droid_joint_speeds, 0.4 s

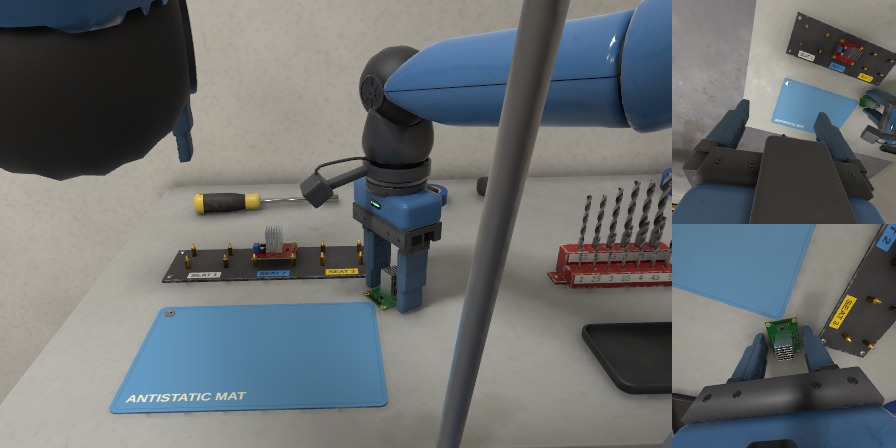R joints -34 18 62 0 -80 101, 458 35 834, 1 0 -100, 92 39 1, 50. L joints 12 10 105 0 -115 -11, 472 296 1007, 0 0 -100, 0 -100 0, 94. Torso joints 818. Camera -41 159 1150, 90 -11 -42, -13 -99 -2

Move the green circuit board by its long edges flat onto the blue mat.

[0.00, 0.00, -0.01, 0.00, 0.01, 0.00, 0.55, 0.00, 0.00, 0.00, 0.00, 0.00, 0.00, 0.00, 0.000]
